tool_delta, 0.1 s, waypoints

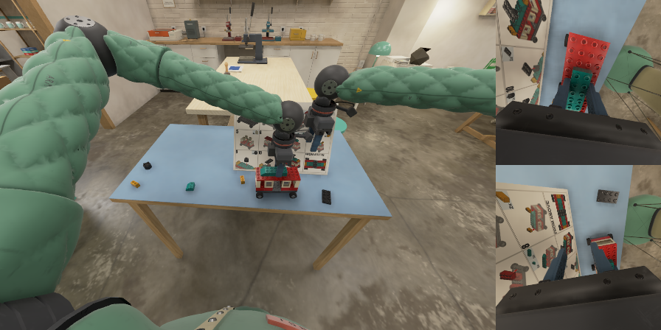R 232 360 493, 0 100 0, 2 0 -100, 45. L 110 429 425, 0 100 0, 0 0 -100, 30. Base. Head 6 43. Camera 542, 0 69 73, 100 0 0

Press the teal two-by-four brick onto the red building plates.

R500500500499499500500 L500499501500500499510 B500500500 E504500
